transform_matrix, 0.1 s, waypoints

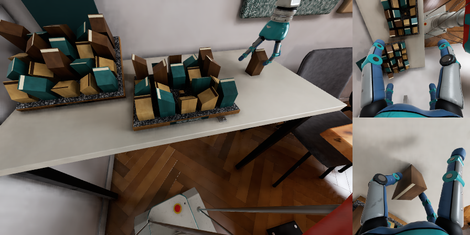R 477 -545 64, 1 0 -100, -99 11 -1, 53, tips 0 -33 123, 92 0 112, 0 33 123, -97 0 108. L 448 14 516, 0 0 -100, -89 -45 0, 126, tips 0 73 123, 73 0 123, 0 -73 123, -73 0 123. Base. Head -23 50. Camera 147 -30 282, 59 -25 -77, -39 -92 0
right matrix: -0.115 -0.993 0.006 0.477 -0.993 0.115 -0.003 -0.545 0.002 -0.006 -1.000 0.064; gripper: 0.053; thumb: 0.000 -0.033 0.123; index: 0.092 0.000 0.112; middle: 0.000 0.033 0.123; ring: -0.097 0.000 0.108
left matrix: 0.451 -0.893 0.001 0.448 -0.893 -0.451 -0.001 0.014 0.002 0.000 -1.000 0.516; gripper: 0.126; thumb: 0.000 0.073 0.123; index: 0.073 0.000 0.123; middle: 0.000 -0.073 0.123; ring: -0.073 0.000 0.123
base: 0.000 0.000 0.000
head: -0.397 0.871

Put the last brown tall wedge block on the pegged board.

right matrix: -0.123 -0.992 0.010 0.477 -0.992 0.123 -0.004 -0.545 0.003 -0.010 -1.000 0.065; gripper: 0.048; thumb: 0.000 -0.028 0.123; index: 0.096 0.000 0.108; middle: 0.000 0.030 0.124; ring: -0.097 0.000 0.109
left matrix: 0.453 -0.891 0.000 0.449 -0.891 -0.453 -0.001 0.014 0.001 0.000 -1.000 0.516
head: -0.396 0.870
